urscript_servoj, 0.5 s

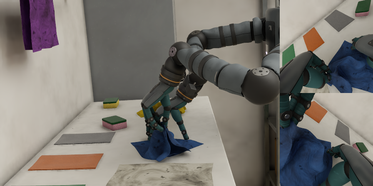R joints 85 11 -111 101 42 -76 109, 451 36 19, 2 4 -100, 100 -8 2, 96, tips 15 -13 123, 21 105 124, 4 106 125, -13 107 121, -28 104 102. L joints 55 51 -52 112 58 -83 47, 457 163 98, -18 -9 -98, -98 9 17, 0, tips 15 -41 124, 21 -53 126, 4 -51 125, -13 -47 121, -28 -49 109. Torso joints 774. Camera 380 1201 401, 13 -97 -19, -99 -11 -8
servoj([1.4891, 0.1919, -1.9359, 1.7562, 0.7253, -1.3304, 1.9064]) # right
rq_move(0) # right
set_thumb([0.015, -0.013, 0.123]) # right
set_index([0.021, 0.105, 0.124]) # right
set_middle([0.004, 0.106, 0.125]) # right
set_ring([-0.013, 0.107, 0.121]) # right
set_little([-0.028, 0.104, 0.102]) # right
servoj([0.9685, 0.8857, -0.9093, 1.9483, 1.0043, -1.4551, 0.8278]) # left
rq_move(255) # left
set_thumb([0.015, -0.041, 0.124]) # left
set_index([0.021, -0.053, 0.126]) # left
set_middle([0.004, -0.051, 0.125]) # left
set_ring([-0.013, -0.047, 0.121]) # left
set_little([-0.028, -0.049, 0.109]) # left
set_torso([0.774])

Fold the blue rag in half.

servoj([1.5875, 0.2169, -1.8770, 1.8227, 0.8312, -1.3797, 1.8713]) # right
set_thumb([0.015, -0.012, 0.123]) # right
set_little([-0.028, 0.105, 0.102]) # right
servoj([0.9695, 0.8855, -0.9090, 1.9483, 1.0050, -1.4562, 0.8278]) # left
rq_move(254) # left
set_thumb([0.017, -0.059, 0.117]) # left
set_index([0.020, -0.040, 0.121]) # left
set_middle([0.004, -0.046, 0.122]) # left
set_little([-0.028, -0.050, 0.109]) # left
